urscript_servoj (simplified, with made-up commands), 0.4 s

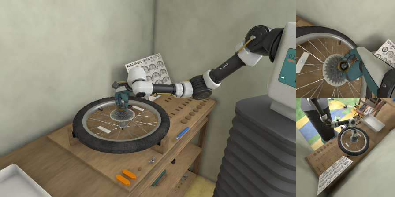R joints 14 35 84 -1 -88 71, 439 -558 947, 0 0 -100, 24 -97 0, 37, tips 15 20 124, 25 71 125, 6 71 125, -10 43 56, -22 42 51. Torso joints 444. Base. Camera 732 352 1477, -39 -80 -45, -91 42 4
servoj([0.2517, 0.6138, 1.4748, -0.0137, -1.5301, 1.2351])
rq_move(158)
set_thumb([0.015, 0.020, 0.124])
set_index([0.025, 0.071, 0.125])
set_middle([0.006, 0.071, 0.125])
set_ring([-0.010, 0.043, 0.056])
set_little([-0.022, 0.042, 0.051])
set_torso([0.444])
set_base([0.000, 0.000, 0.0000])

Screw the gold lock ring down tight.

servoj([0.6144, 0.4555, 0.9951, -0.2628, -1.8330, 1.7817])
rq_move(197)
set_thumb([0.019, 0.041, 0.119])
set_index([0.023, 0.059, 0.122])
set_middle([0.006, 0.060, 0.121])
set_little([-0.021, 0.041, 0.051])
set_base([0.000, 0.000, 0.0002])
